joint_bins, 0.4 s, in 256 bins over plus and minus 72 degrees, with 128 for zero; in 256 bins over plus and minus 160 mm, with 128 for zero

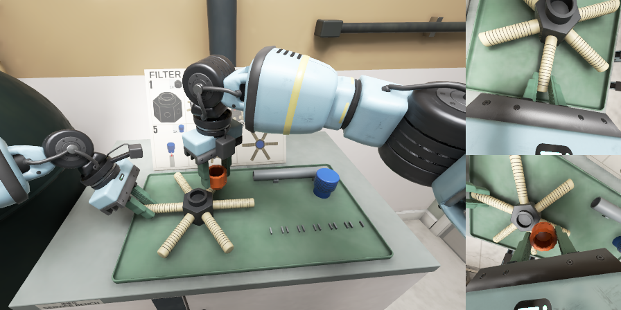R joints 130 8 -92 72 -80 93 -153, 559 -5 117, 0 1 -100, 60 -80 -1, 46. L joints 119 45 -95 93 -68 64 130, 553 156 32, -1 -50 -87, -100 2 -1, 21. Torso joints 375. Base. Head -6 37. Camera 212 -8 432, 80 -8 -60, -10 -100 0

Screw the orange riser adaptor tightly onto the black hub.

128 117 127 120 128 127 126 94 128 128 128 128 128 128 128 35 127 128 128 128 128 128
